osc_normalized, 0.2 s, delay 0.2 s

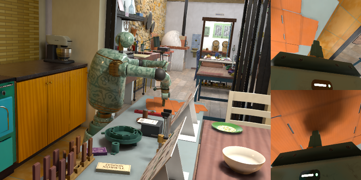R 493 16 795, 1 21 -98, 3 98 21, 0. L 495 328 895, -2 6 -100, 2 100 6, 0. Base. Camera 227 -2148 1372, 1 98 -21, 100 0 7

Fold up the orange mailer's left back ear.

[0.000, 0.000, 0.000, 0.000, 0.000, 0.000, 1.00, 0.025, -0.001, 0.024, 0.030, -0.010, -0.010, 1.00, 0.000, 0.000, 0.000]
